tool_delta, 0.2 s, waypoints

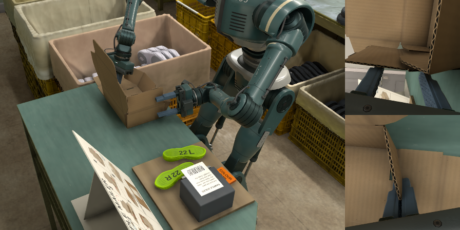R -214 948 1368, -23 93 -28, -74 2 68, 2. L -28 891 1163, -93 7 -35, 10 99 -9, 55. Base. Camera 966, 1 62 78, 100 -2 0

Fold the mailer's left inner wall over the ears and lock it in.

R490502515497495498498 L515494523501499519500 B500500500
